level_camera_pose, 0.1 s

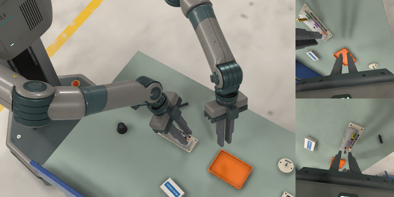R 40 1330 601, 43 88 -19, 39 1 92, 28. L 165 1316 577, 1 92 -38, 88 17 44, 18. Camera 1390, -6 87 49, 100 6 0
R510832400543588481539501592028 L541829394501592462588517544018

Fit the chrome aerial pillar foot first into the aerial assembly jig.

R506823402
